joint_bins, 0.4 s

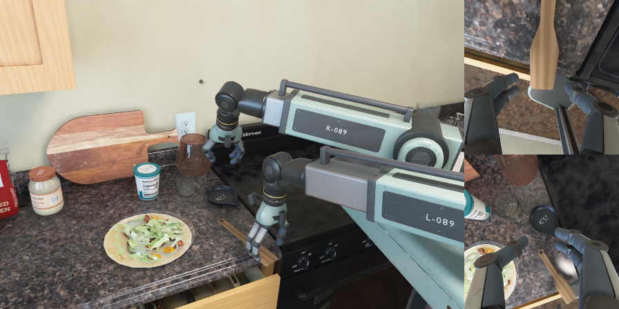R joints 37 94 27 -21 -82 148, 392 -540 191, -5 -41 -91, -100 9 2, 42, tips 0 -30 145, 12 29 147, -12 29 147. L joints -61 79 127 -1 -79 86, 321 -297 39, 2 1 -100, -90 -43 -3, 73, tips 0 46 146, 12 -44 147, -12 -44 147. Torso joints 715. Camera 640 440 707, -24 -86 -45, -97 25 5

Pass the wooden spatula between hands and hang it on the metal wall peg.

128 128 128 128 128 128 84 128 128 128 128 128 128 128 128 128 128 119 133 130 136 124 131 128 125 128 128 132 128 128 132 128 128
